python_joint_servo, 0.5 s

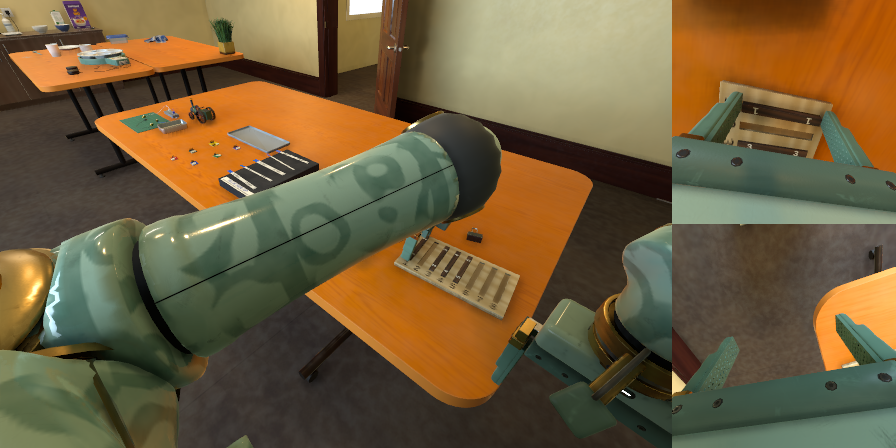R joints 117 14 -94 108 -113 104 -119, 438 -2 887, 0 -1 -100, 0 100 -1, 110. L joints 117 -15 135 58 29 68 56, 666 316 768, 0 13 -99, 98 17 3, 89. Torso joints 182. Camera 197 64 1224, 52 58 -63, 75 -66 0
right.servo_j([2.041, 0.244, -1.641, 1.884, -1.976, 1.815, -2.081])
right.gripper.move(0.110)
left.servo_j([2.041, -0.266, 2.361, 1.014, 0.503, 1.193, 0.969])
left.gripper.move(0.089)
torso.move(0.182)

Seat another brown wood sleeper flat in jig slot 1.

left.servo_j([2.032, -0.195, 2.374, 0.985, 0.588, 1.264, 0.845])
left.gripper.move(0.086)
